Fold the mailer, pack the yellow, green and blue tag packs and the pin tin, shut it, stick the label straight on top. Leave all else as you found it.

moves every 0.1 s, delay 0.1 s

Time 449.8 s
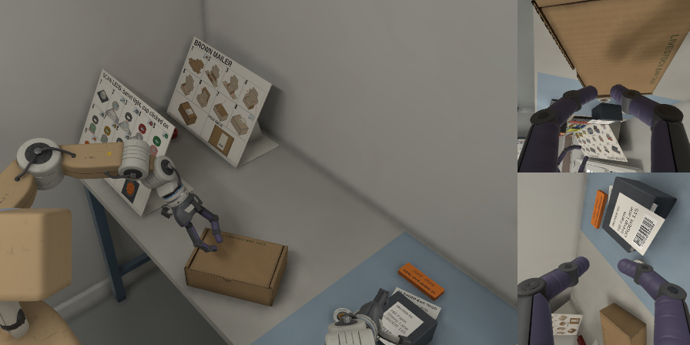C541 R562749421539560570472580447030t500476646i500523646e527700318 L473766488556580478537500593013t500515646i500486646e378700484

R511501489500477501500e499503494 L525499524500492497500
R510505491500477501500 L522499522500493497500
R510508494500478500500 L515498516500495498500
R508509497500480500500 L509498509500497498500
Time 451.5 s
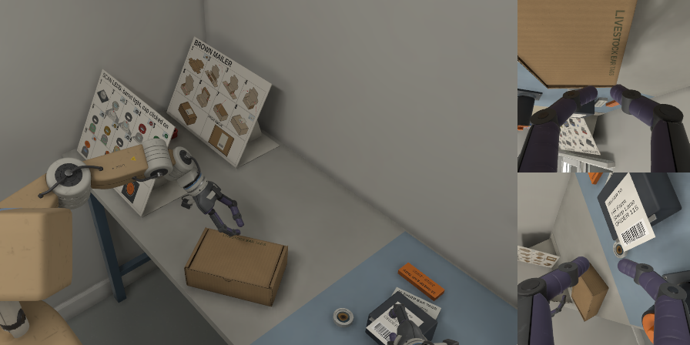C541 R569754416498560580502580440030t500476646i500523646e528703319 L485766500562576484526500597013t500515646i500486646e394706475

hold
R498504500503500500500
R498511500506500500500
R498520499510500500500
R498528499514500500500
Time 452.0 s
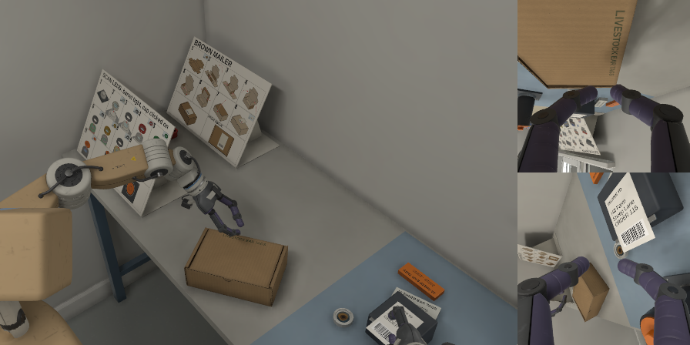C541 R569757416497557582502582443030t500476646i500523646e528705318 L485766500562577483526500597013t500515646i500486646e394706474

R498532500517500501500
R498533500518500501500
R498532501517500500500
R498531502517500500500
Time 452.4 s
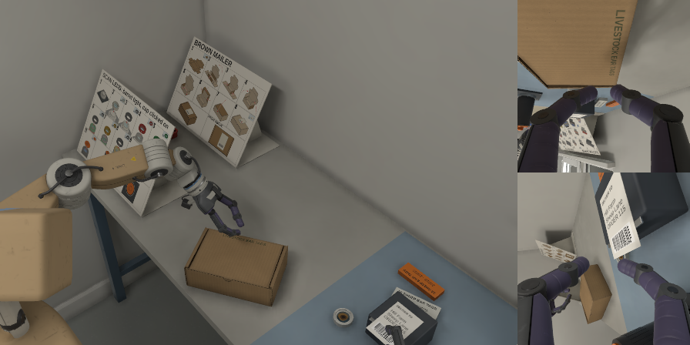C541 R569770417497538593501593462030t500476646i500523646e528719317 L485766500562577484526500597013t500515646i500486646e394706475

R497523507516500500500
R496516511514501500500
R496508513510501500500
R496503514
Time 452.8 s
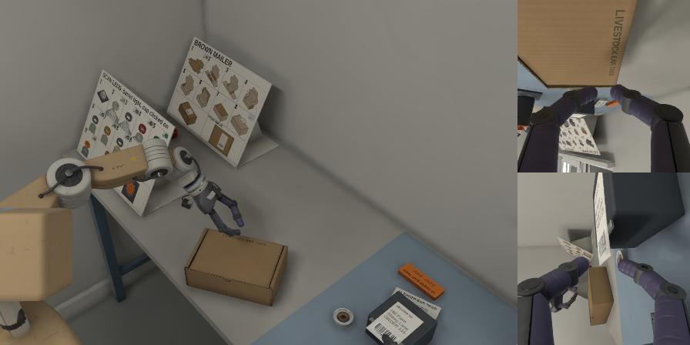C541 R569780420496517599501599483030t500476646i500523646e526737325 L485766500562577484526500597013t500515646i500486646e394706475

R497499514
R498498513
R498498508
hold
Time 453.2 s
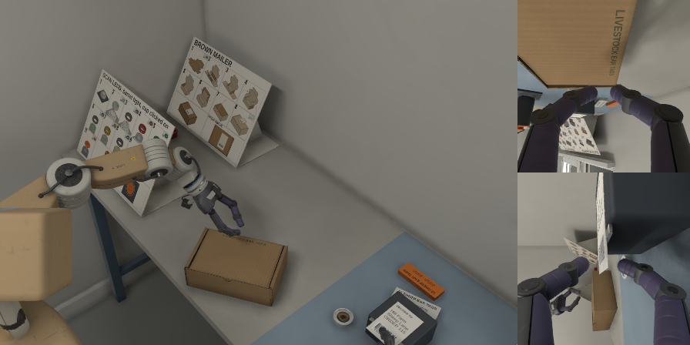C541 R568781426496512599501599488030t500476646i500523646e524742332 L485766500562577484526500597013t500515646i500486646e394706475

hold
hold
Rt500505500i500496500
hold
Rt500505500
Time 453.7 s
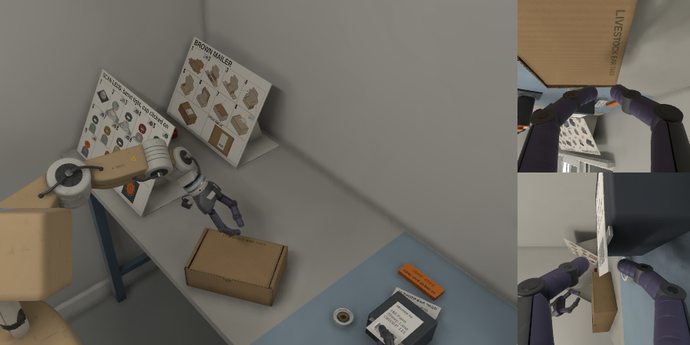C541 R568782427497513599501599487029t500477646i500522646e524742332 L485766500562577483526500597013t500515646i500486646e394706475

Rt500505500i500496500
Rt500505500i500496500
Rt500505500
Rt500505500i500496500
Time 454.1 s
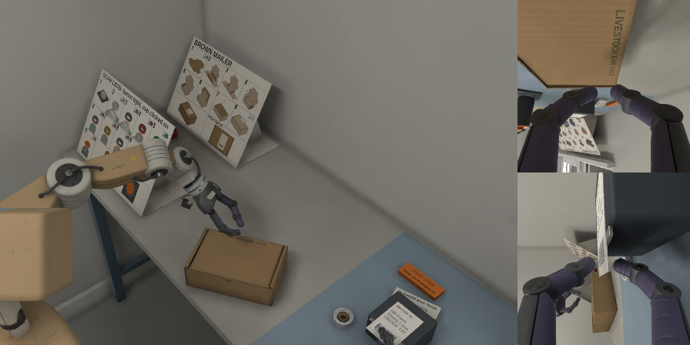C541 R568781427497513599501599487017t500484646i500517646e524742332 L485766500562577483526500597013t500515646i500486646e394706474

Rt500505500i500496500
Rt500505500
Rt500505500i500496500
Rt500501500i500496500
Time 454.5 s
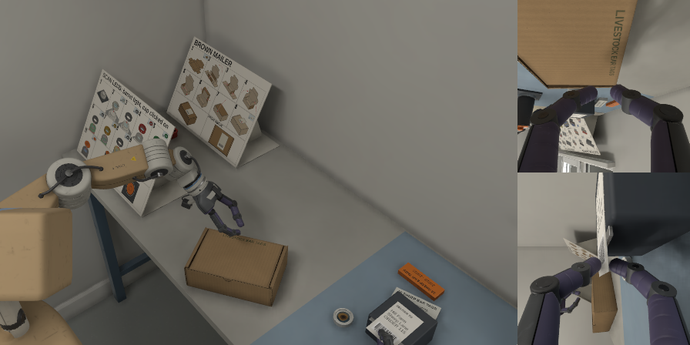C541 R568781427497513599501599487007t500490646i500513646e524742332 L485766500562577483526500597013t500515646i500486646e394706474

Rt500499500
Ri500496500
Ri500496501
Ri500496501
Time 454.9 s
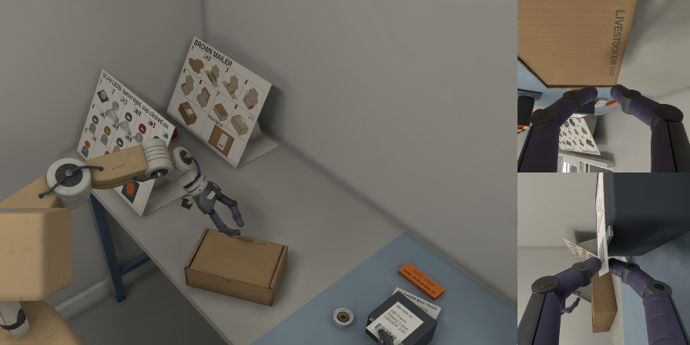C541 R568781427497513599501599487003t500490646i500509646e524742332 L485766500562577483526500597013t500515646i500486646e394706474

Rt500502500i500499500
Rt500505498i500496497
Rt500508497i500492495
Rt500509495i500490494
Rt500508496
Rt500508497i500490496
R498494499t500508497
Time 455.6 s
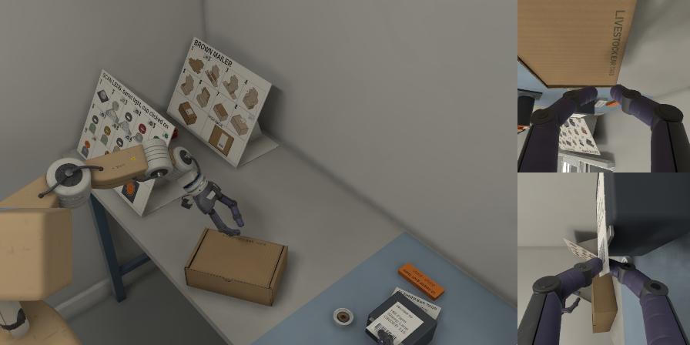C541 R568781427497512599501599488000t500492645i500505645e524742332 L485766500562577483526500597013t500515646i500486646e394706474

R498486499
R497477499501500500500
R496469498
R496464498499500500500
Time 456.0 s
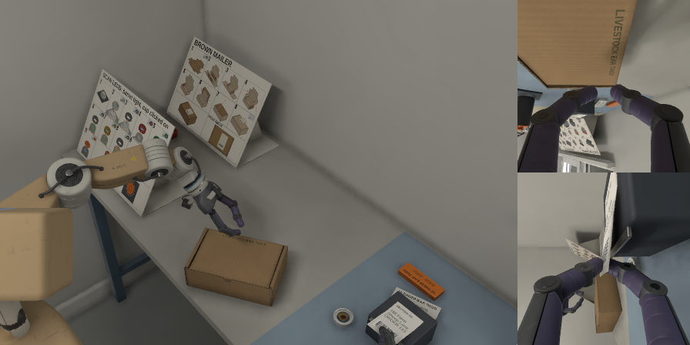C541 R568777427497512599500599488000t500493646i500505646e526738329 L485766500562577483526500597013t500515646i500486646e394706475

R496459498497500500500
R496456499495500500500
R497451500492499500500
R491455504492498500500
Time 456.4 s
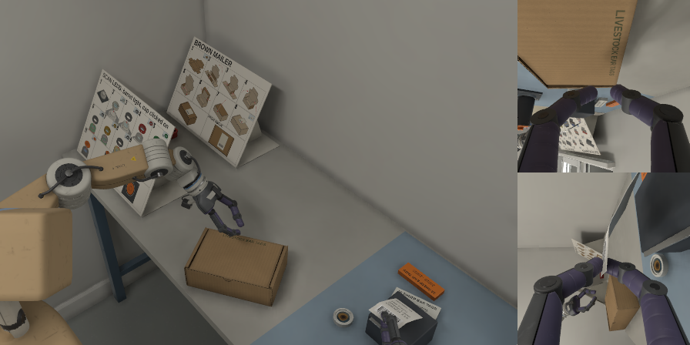C541 R567760426497515599500599485000t500493646i500505646e528724320 L485766500562577483526500597013t500515646i500486646e394706475

R480466510494496500500
R468478518496493501500e502484508 L497499499
R457488526499491502500e503491515
R452495529500491503500
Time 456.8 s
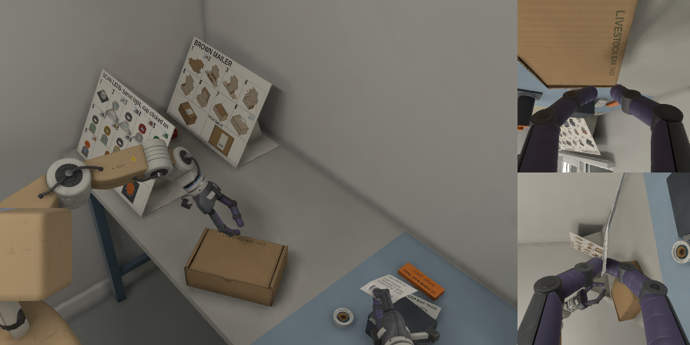C541 R559746431491524597501597476000t500493646i500505646e529714318 L485766500562577483526500597013t500515646i500486646e394706474

R450498530501490503500
R449497530502490502500 L494494499
R448497530502490502500 L489489501
R449497530501490503500 L485485503
